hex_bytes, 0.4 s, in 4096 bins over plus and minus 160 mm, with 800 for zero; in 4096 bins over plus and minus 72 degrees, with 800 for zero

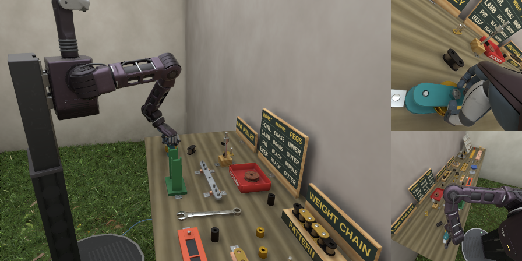R -118 560 1192, 0 100 -1, 94 0 -35, 15, tips 14 20 90, 14 58 91, 5 37 62, -8 34 55, -18 33 50. Base. Camera 593, 0 37 93, 100 0 0

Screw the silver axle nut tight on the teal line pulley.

8058038017FC80C464E9280F8437FE8107BC801800800800800800800800800800800800800
